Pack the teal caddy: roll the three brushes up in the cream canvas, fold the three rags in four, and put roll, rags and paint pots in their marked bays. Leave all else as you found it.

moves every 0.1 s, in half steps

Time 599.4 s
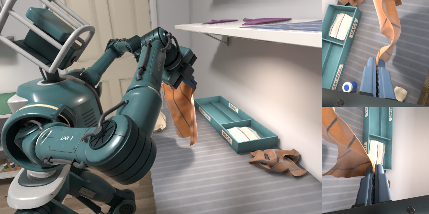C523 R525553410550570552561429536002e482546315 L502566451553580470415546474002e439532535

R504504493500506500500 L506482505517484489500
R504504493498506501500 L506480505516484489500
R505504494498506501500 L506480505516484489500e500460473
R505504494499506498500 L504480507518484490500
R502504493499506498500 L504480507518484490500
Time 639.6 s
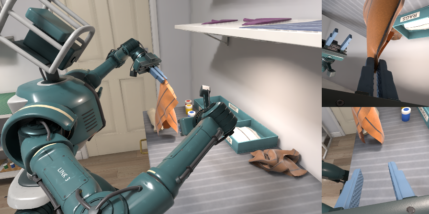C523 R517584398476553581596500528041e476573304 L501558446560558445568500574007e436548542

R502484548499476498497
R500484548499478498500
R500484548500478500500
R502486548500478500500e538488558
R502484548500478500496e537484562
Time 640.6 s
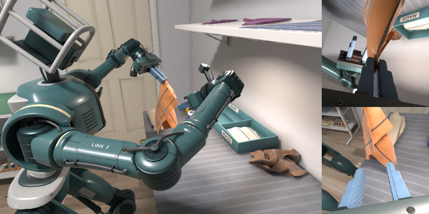C523 R517577421449555566579500561034e495568333 L501558447560558445568500574007e436548542

R479498529500500500500
R483504526
R487508519
R487508514
R488508516
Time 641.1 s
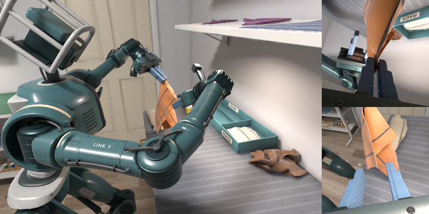C523 R512578428449555566579500561034e495569335 L501558446560558445568500574007e436548542

R488510516
R489510514
R494506508
hold
hold
R500498500500500500466
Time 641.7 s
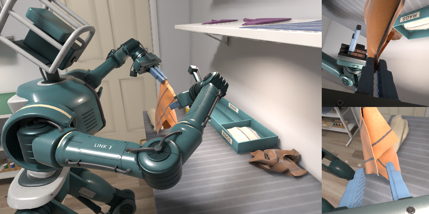C523 R510579431449555566579500561034e496570336 L501558446560558445568500574007e436548542

hold
hold
hold
hold
hold
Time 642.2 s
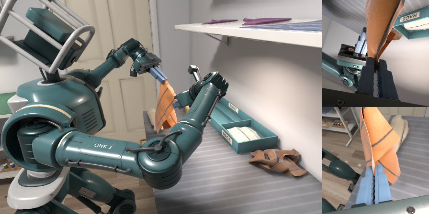C523 R510579431449555566579500561002e496570336 L501558446560558445568500574007e436548542

hold
hold
hold
hold
hold
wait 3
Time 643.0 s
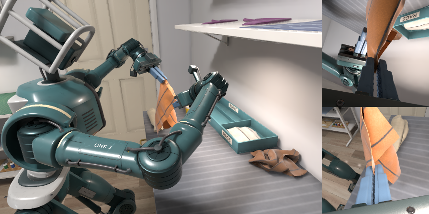C523 R510579431449555566579500561002e496570336 L501558446560558445568500574007e436548542

R499496498500504487500 L498502501
R499490496500508473500 L496504501
R500484494501510468500e490472467 L494504502500498500500
R500484494501508468500
R500486494501508468500 L496502501
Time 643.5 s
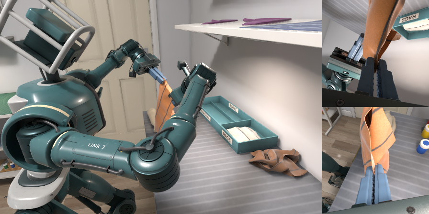C523 R509576430466564569581482556002e494565330 L500558447561558445567500574007e435548543

R501486496503510468500 L496504499500498500500
R503484495504510470500 L496504499
R502484493502508470500 L496504501
R500484494501508468500 L497504503500498500500
R500484494501510468500 L494502502
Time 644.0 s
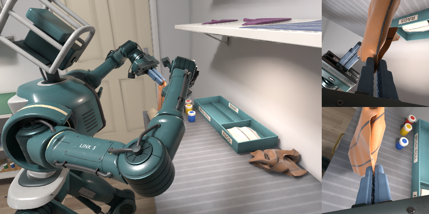C523 R510572429495569572575455548002e490561323 L499560447562558446566500575007e435548543

R502482493501510468500e485474477 L496502501
R500482494499510469500 L496504501500498500500
R501472498493512471500 L497508497
R502462501488514474500 L500510492500498500500
R503458503484516475500 L501512489500496500500
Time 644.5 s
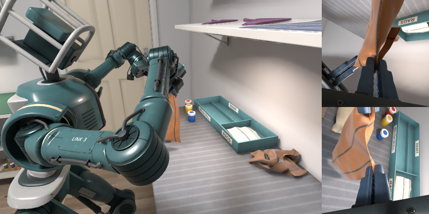C523 R511564428522571567566438543002e487552320 L498561446563557448564500577007e435548543

R503456503484516474500 L501512489500496500500
R502454501486516473500 L501512489500496500500
R504456501486516475500 L502512491
R504456501484516475500 L502512491498498501500
R502458501484514475500 L502510491498496501510
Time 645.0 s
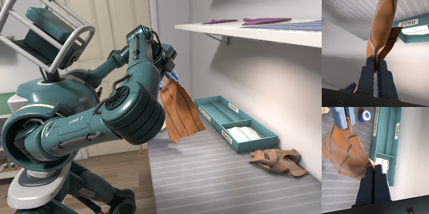C523 R512551428549571551556430544002e487537328 L499565443564557449562500579013e438548542

R501472502491508484500e490464515 L500506494
R502490499498504494500 L499502498502500499517
Le496492499
hold
hold
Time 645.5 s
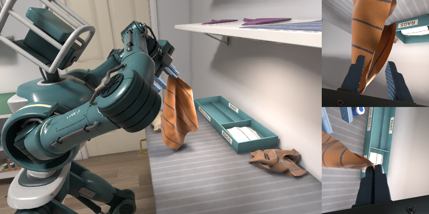C523 R512549428554569548554428544002e485532330 L499565443565557450561499579034e438546541

L499500502501498502500
R499498498498500499500 L493496511502490508500
R501494498495502497500 L483492522506482515500
R501494498494502495500 L478492525509478516500
R501494498496502495500 L479492527509478516500
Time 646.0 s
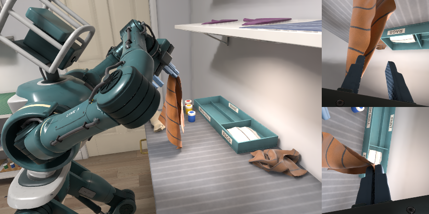C523 R512548428556570545553428546002e485531331 L495564448565566462550501587034e438543540

R501492496496504495500 L479490527510478518500
R501492496494504495500 L477490528510478518500
R503494495494504495500 L476490526510478518500
R503494497496502495500 L478492525508476519500
R501496498497502497500 L488498522502476520500
